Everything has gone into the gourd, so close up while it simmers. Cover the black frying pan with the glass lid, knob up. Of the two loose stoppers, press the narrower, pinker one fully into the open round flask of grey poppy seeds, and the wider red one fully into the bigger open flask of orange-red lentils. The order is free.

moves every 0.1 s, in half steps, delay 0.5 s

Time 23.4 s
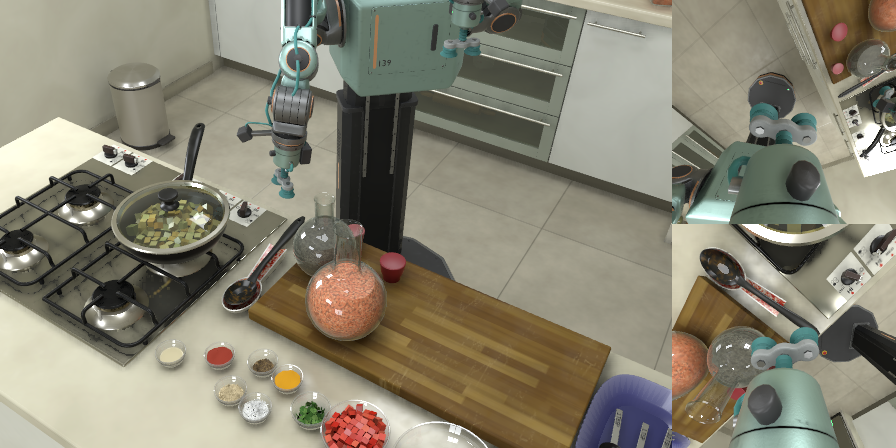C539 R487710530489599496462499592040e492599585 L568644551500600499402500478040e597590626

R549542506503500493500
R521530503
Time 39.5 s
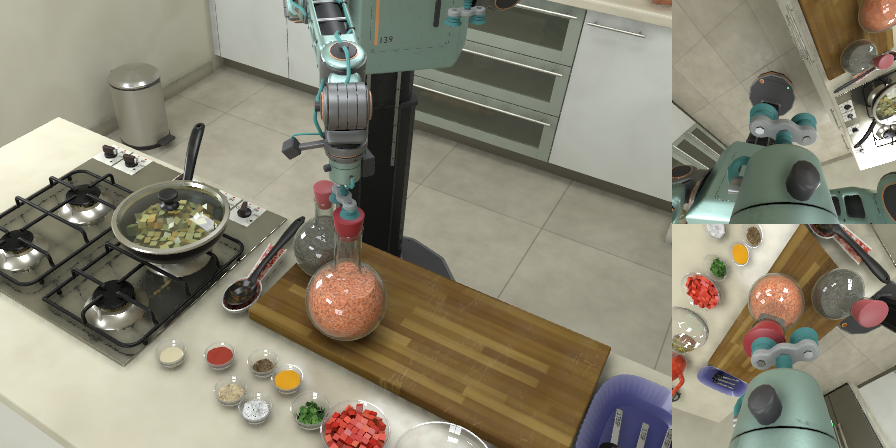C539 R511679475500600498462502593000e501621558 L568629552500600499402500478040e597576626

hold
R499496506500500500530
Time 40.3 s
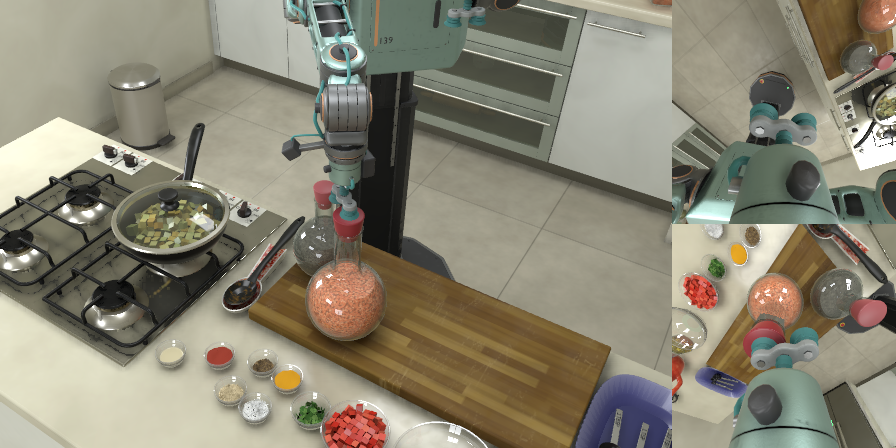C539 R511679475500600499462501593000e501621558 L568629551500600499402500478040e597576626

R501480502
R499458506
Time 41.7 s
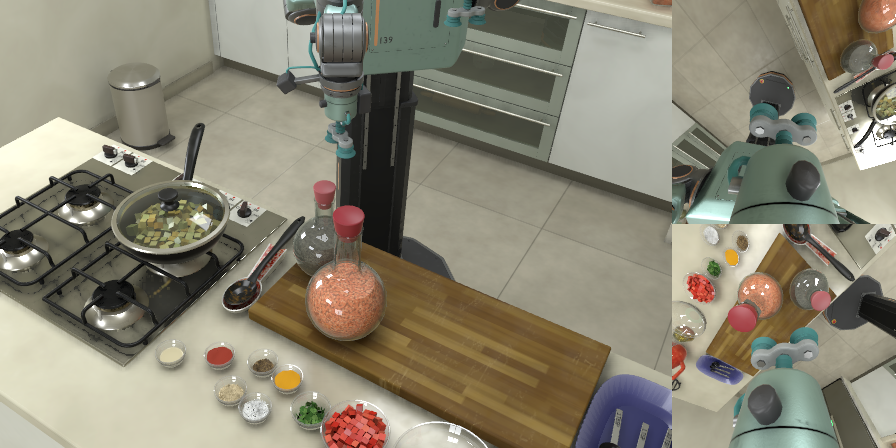C539 R509656490500600499462500593040e499596573 L568629552500600499402500478040e597576626

hold
hold
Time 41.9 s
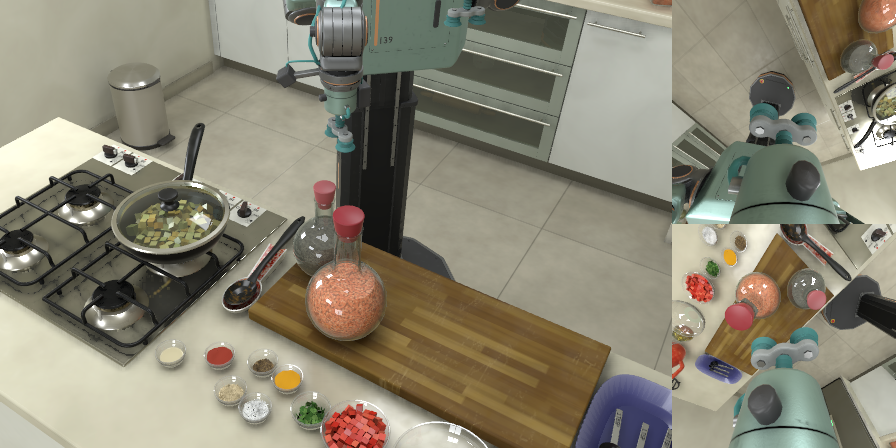C539 R509656491500600500462500593040e499596573 L568629551500600499402500478040e597576626

hold
hold
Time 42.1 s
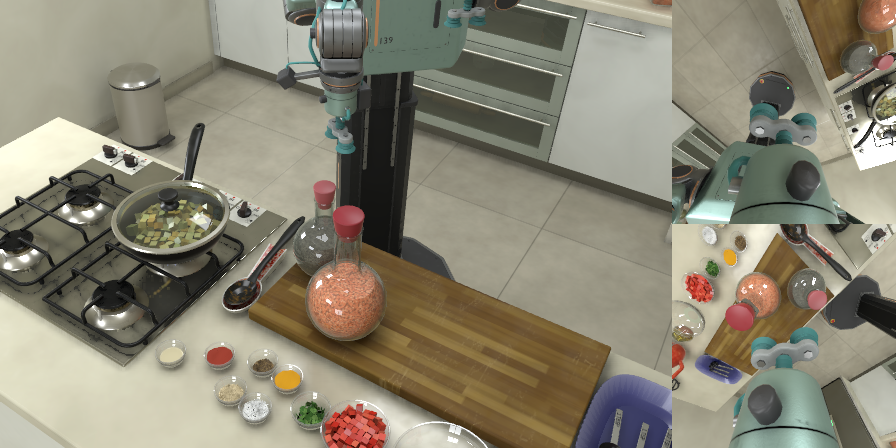C539 R509656490500600500462500593040e499596573 L568629551500600499402500478040e597576626

hold
hold
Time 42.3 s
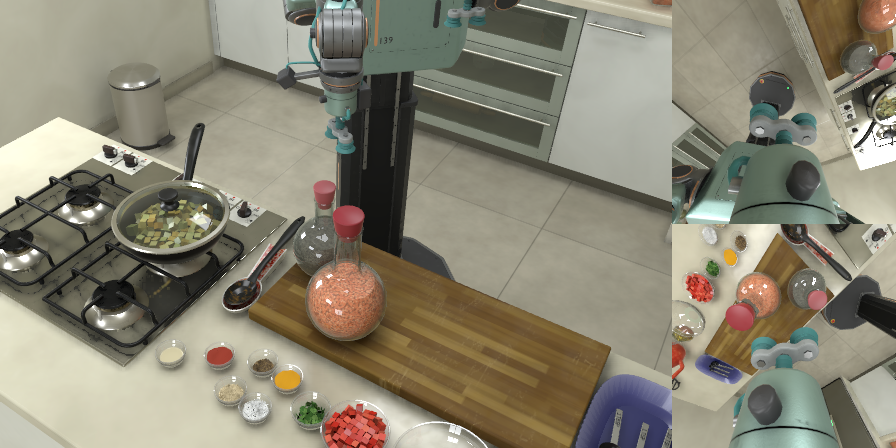C539 R509656490500600500462500593040e499596573 L568629551500600499402500478040e597576626

hold
hold
hold
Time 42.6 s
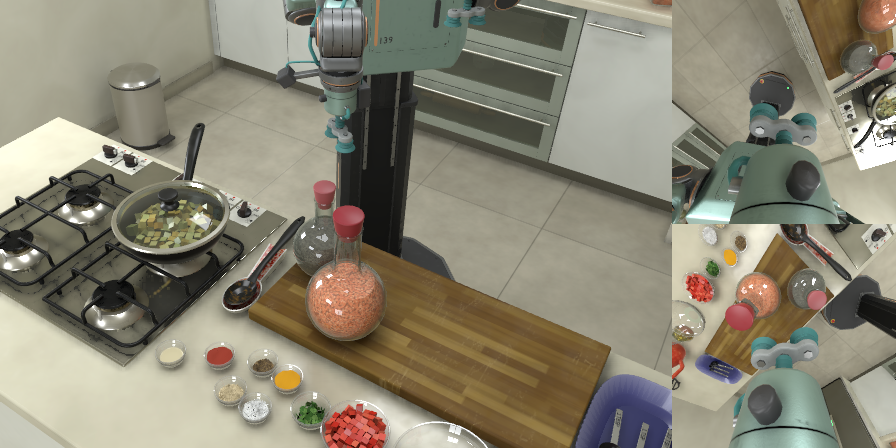C539 R509656490500600500462500593040e499596573 L568629551500600499402500478040e597576626

hold
R500500500
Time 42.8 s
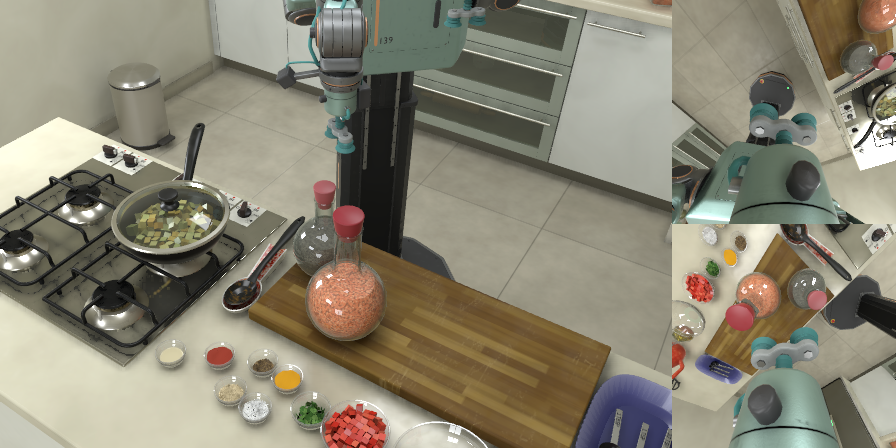C539 R509656490500600500462500593040e499596573 L568629551500600499402500478040e597576626

hold
hold
hold
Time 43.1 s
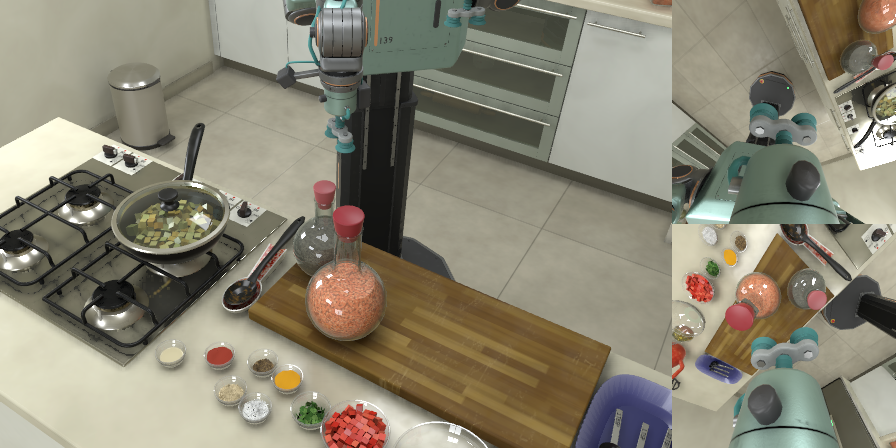C539 R509656491500600500462500593040e499596573 L568629551500600499402500478040e597576626

hold
hold
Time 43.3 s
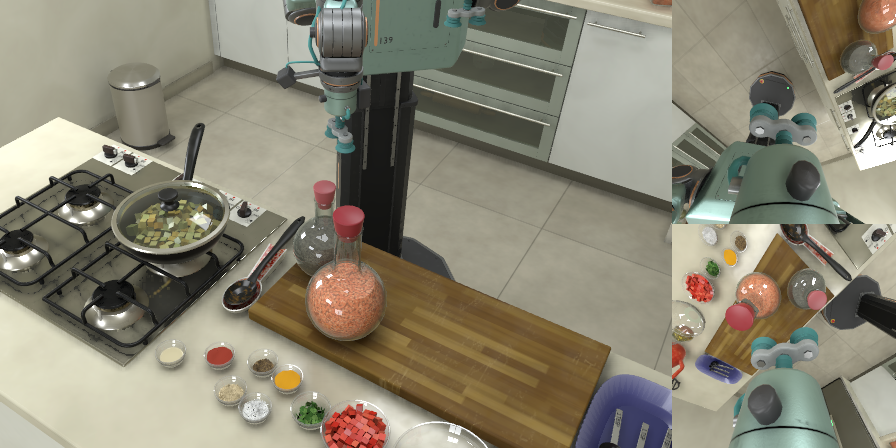C539 R509656490500600500462500593040e499596573 L568629551500600499402500478040e597576626

done
